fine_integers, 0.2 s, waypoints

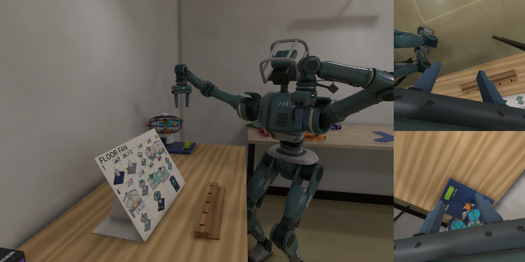R 401 -437 328, 0 1 -100, 99 -13 -1, 58. L 369 301 329, 1 -1 -100, 99 16 0, 68. Base. Camera 1194 739 507, -59 -77 -23, -79 61 0
40130,-43719,32786,-23558,-20672,-7,5838,36859,30098,32910,20310,23859,-31,6803,0,0,0

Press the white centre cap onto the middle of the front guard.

40153,-43241,32842,-23366,-20816,-65,5838,36852,30086,32903,20309,23858,-33,6803,2,-2,-1
